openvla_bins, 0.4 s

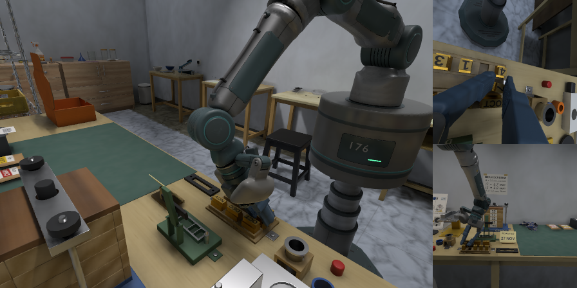R 113 165 525, 50 79 36, 56 2 -83, 20. Base. Camera 1157, 3 -92 -40

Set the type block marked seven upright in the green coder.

115 99 111 124 158 145 0 128 128 128
